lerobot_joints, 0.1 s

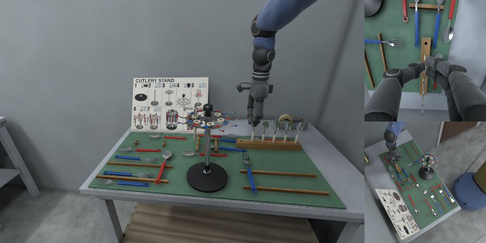R joints 92 47 -125 79 -57 7 124, 821 -499 142, 0 -1 -100, 100 0 0, 0, tips 0 -10 177, 15 8 178, -15 11 177. Torso joints 894. Base. Camera 76 -320 504, 88 16 -44, 15 -99 -5
{"j1.pos": 91.8, "j2.pos": 46.9, "j3.pos": -125.0, "j4.pos": 78.8, "j5.pos": -57.3, "j6.pos": 6.8, "j7.pos": 123.6, "grip.pos": 0, "thumb_x.pos": 0.0, "thumb_y.pos": -10.0, "thumb_z.pos": 176.8, "index_x.pos": 15.2, "index_y.pos": 8.5, "index_z.pos": 178.5, "middle_x.pos": -15.2, "middle_y.pos": 10.7, "middle_z.pos": 177.5, "t1.pos": 894.0, "forward.pos": 0.0, "left.pos": 0.0, "turn_left.pos": 0.0}

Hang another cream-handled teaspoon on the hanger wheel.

{"j1.pos": 95.4, "j2.pos": 47.5, "j3.pos": -126.3, "j4.pos": 80.8, "j5.pos": -58.8, "j6.pos": 7.9, "j7.pos": 124.5, "grip.pos": 0, "thumb_x.pos": 0.0, "thumb_y.pos": 4.0, "thumb_z.pos": 169.8, "index_x.pos": 15.2, "index_y.pos": -1.5, "index_z.pos": 173.5, "middle_x.pos": -15.2, "middle_y.pos": 0.7, "middle_z.pos": 173.5, "t1.pos": 883.1, "forward.pos": 0.0, "left.pos": 0.0, "turn_left.pos": 0.0}
